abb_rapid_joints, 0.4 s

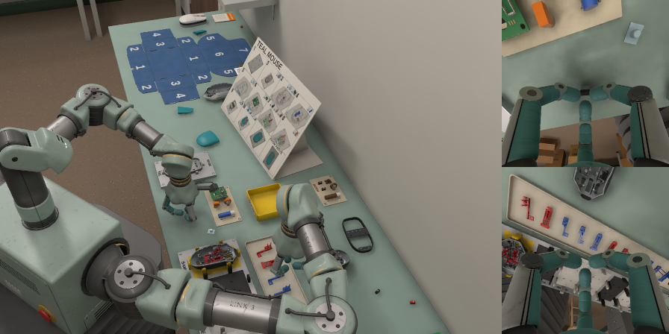R joints 99 75 -92 123 -123 114 -39, 374 -378 134, 1 0 -100, -65 -76 -1, 13, tips 0 -14 132, 12 7 132, -13 7 133. L joints 90 14 -105 105 -121 90 -50, 433 8 15, 1 0 -100, -41 -91 0, 12, tips 0 15 132, 13 -9 132, -10 -6 130. Torso joints 310. Base. Camera -284 -684 1175, 60 39 -70, 55 -83 1
T_ROB_R: MoveAbsJ [98.7,75.4,-92.4,123.1,-122.9,114.3,-39.4], vmax, fine, tool0;
T_ROB_R: g_MoveTo 12.6;
T_ROB_R: Set_thumb [0.0,-14.2,132.0];
T_ROB_R: Set_index [12.4,6.8,132.1];
T_ROB_R: Set_middle [-12.8,7.0,132.5];
T_ROB_L: MoveAbsJ [89.9,14.2,-105.2,104.5,-121.1,89.7,-49.7], vmax, fine, tool0;
T_ROB_L: g_MoveTo 12.3;
T_ROB_L: Set_thumb [0.0,15.4,132.4];
T_ROB_L: Set_index [12.8,-8.9,132.3];
T_ROB_L: Set_middle [-10.0,-5.7,130.3];
Set_torso [309.9];
Set_base [0.0,0.0,0.0];

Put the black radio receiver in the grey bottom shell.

T_ROB_R: MoveAbsJ [98.7,75.4,-92.4,123.1,-122.9,114.3,-39.3], vmax, fine, tool0;
T_ROB_R: g_MoveTo 12.9;
T_ROB_R: Set_thumb [0.0,-13.7,132.1];
T_ROB_R: Set_index [12.5,6.3,132.2];
T_ROB_R: Set_middle [-12.3,6.9,132.5];
T_ROB_L: MoveAbsJ [94.0,18.2,-103.0,104.1,-116.9,92.5,-54.3], vmax, fine, tool0;
T_ROB_L: g_MoveTo 0.0;
T_ROB_L: Set_thumb [0.0,12.3,130.7];
T_ROB_L: Set_index [9.6,-4.8,129.8];
T_ROB_L: Set_middle [-9.8,-5.5,130.3];
Set_base [0.0,0.1,0.0];
